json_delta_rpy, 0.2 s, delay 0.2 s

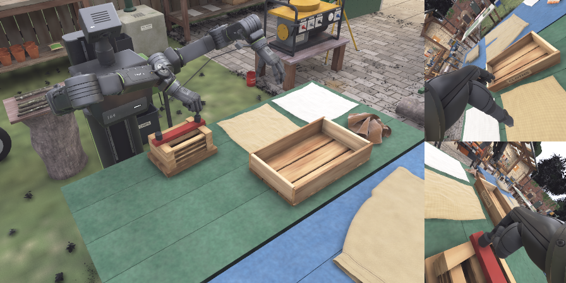R 378 185 162, 16 11 -98, 80 57 20, 0, tips 18 37 68, 14 41 105, 5 37 62, -9 33 55, -19 33 50. L 477 455 250, 0 -1 -100, -98 -21 0, 81, tips 13 10 103, 18 -89 104, 3 -90 105, -11 -90 102, -24 -88 86. Base. Camera 1329 -387 858, -67 44 -60, 59 80 -6

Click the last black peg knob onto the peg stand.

{"right": {"position": {"x": -2.6, "y": -2.8, "z": -0.1}}}
